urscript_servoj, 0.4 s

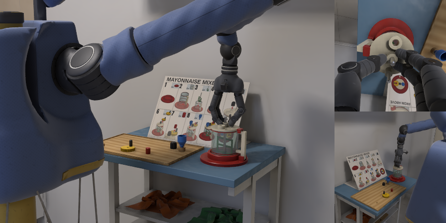R joints 136 52 -133 124 -70 20 50, 618 -336 150, -1 3 -100, -27 96 3, 14, tips 0 -18 176, 15 20 178, -15 16 178. Torso joints 566. Camera -806 -1283 514, 74 64 -19, 66 -75 0
servoj([2.3801, 0.9042, -2.3240, 2.1690, -1.2255, 0.3569, 0.8678])
rq_move(232)
set_thumb([0.000, -0.018, 0.176])
set_index([0.015, 0.020, 0.178])
set_middle([-0.015, 0.016, 0.178])
set_torso([0.566])

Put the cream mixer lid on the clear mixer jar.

servoj([2.3796, 0.9041, -2.3242, 2.1690, -1.2251, 0.3559, 0.8680])
rq_move(204)
set_thumb([0.000, -0.028, 0.177])
set_index([0.015, 0.025, 0.178])
set_middle([-0.015, 0.025, 0.178])
